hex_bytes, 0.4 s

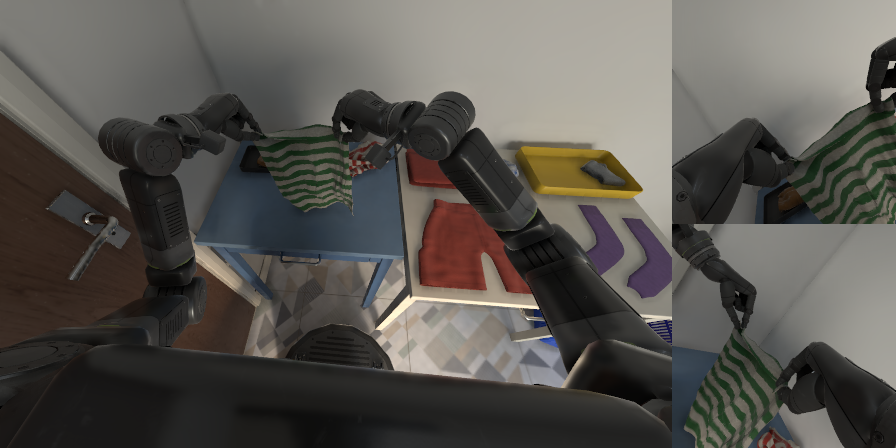R 7 303 427, -37 83 41, -58 -55 60, 0, tips 11 42 122, 18 50 123, 6 45 63, -10 43 56, -22 41 51. L -180 304 440, 34 81 48, -15 55 -82, 0, tips 15 -38 125, 17 -52 126, 6 -45 63, -10 -43 56, -22 -42 51. Base. Head 5 55. Camera 1374, 0 84 54, 100 0 0

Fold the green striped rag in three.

92284D8208407C2637FFF80080080080080080080080080080080080080080080074389D75782F72B7F7FFF800800800800800800800800800800800800800800800800800800800800
